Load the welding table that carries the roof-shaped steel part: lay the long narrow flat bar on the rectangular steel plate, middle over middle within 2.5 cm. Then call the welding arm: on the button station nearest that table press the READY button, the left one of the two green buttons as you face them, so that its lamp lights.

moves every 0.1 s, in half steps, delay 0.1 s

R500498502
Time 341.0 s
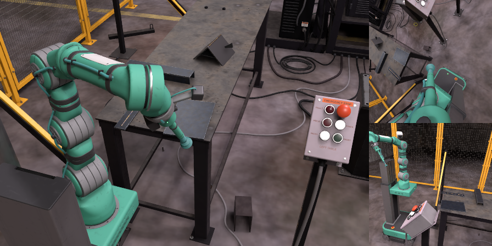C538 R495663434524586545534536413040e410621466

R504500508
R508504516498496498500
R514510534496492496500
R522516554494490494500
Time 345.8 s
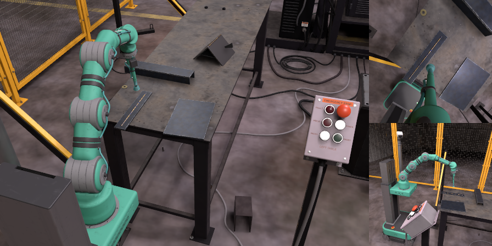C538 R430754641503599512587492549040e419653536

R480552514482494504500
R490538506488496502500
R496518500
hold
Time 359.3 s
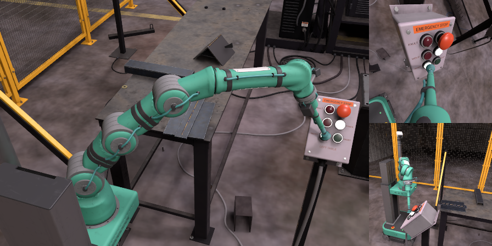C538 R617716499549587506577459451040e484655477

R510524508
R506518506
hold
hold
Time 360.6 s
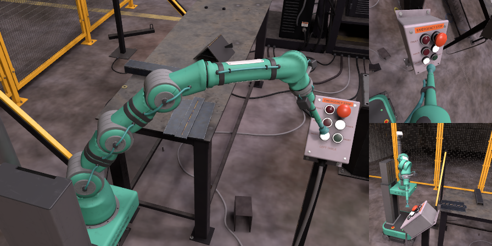C538 R610704495550586506577459451040e477648475

R476456482
R486472490
R492488496
hold
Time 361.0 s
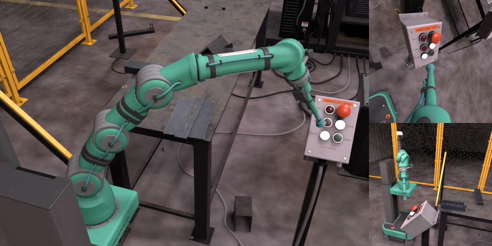C538 R605694491550586506577459451040e473644473

hold
hold
hold
hold
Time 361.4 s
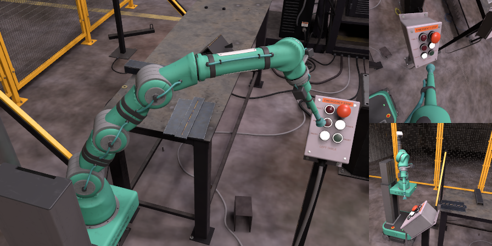C538 R605694490550587506577459451040e473644473

hold
hold
hold
hold
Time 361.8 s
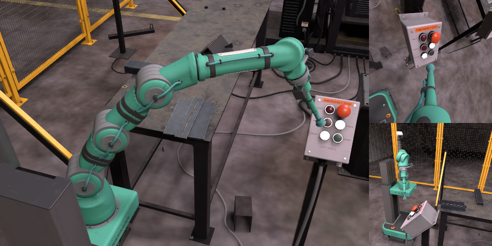C538 R605694491550587506577459451040e473644473

done
